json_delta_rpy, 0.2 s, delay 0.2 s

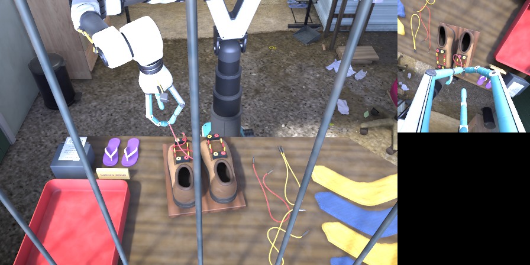R 560 -306 1126, -8 12 -99, -30 -95 -9, 39, tips 0 -9 200, 7 5 199, -52 30 199. Base. Camera 1298 -305 1835, -69 8 -72, 14 99 -2

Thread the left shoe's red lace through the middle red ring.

{"arm": {"position": {"x": -13.3, "y": -26.3, "z": -25.0}, "rotation": {"roll": -0.5, "pitch": 2.0, "yaw": -9.2}, "grip": 0.14}}
